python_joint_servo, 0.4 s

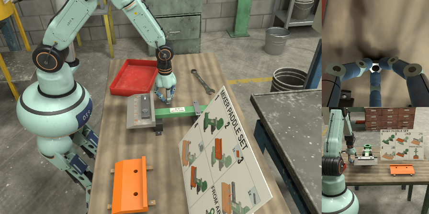R joints -14 29 113 -3 31 18, 423 110 15, 0 1 -100, 100 -3 0, 13, tips 0 -14 146, 12 8 147, -13 8 147. Torso joints 274. Base. Camera 683 -880 783, -22 75 -62, 97 24 -4
arm.servo_j([-0.238, 0.510, 1.967, -0.050, 0.532, 0.310])
arm.gripper.move(0.013)
arm.move_thumb(0.000, -0.014, 0.146)
arm.move_index(0.012, 0.008, 0.147)
arm.move_middle(-0.013, 0.008, 0.147)
torso.move(0.274)
base.move(0.000, 0.000, 0.000)

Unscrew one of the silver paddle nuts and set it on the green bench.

arm.servo_j([-0.238, 0.510, 1.967, -0.049, 0.533, 0.308])
arm.gripper.move(0.017)
arm.move_thumb(0.000, -0.017, 0.146)
arm.move_index(0.015, 0.009, 0.147)
arm.move_middle(-0.016, 0.009, 0.147)
